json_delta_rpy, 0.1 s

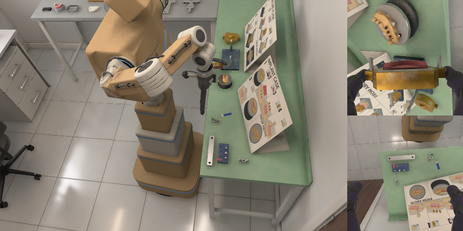R 358 -198 435, 0 0 -100, 0 100 0, 126, tips 0 -74 146, 0 74 147. L 314 288 107, 55 34 -77, -84 21 -51, 111, tips 0 65 146, 0 -63 147. Base. Camera 528 -909 1384, -24 52 -82, 96 25 -12

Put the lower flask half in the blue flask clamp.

{"left": {"position": {"x": 1.8, "y": -5.0, "z": 9.4}, "rotation": {"roll": -2.5, "pitch": -1.1, "yaw": 1.0}, "grip": 0.76}}
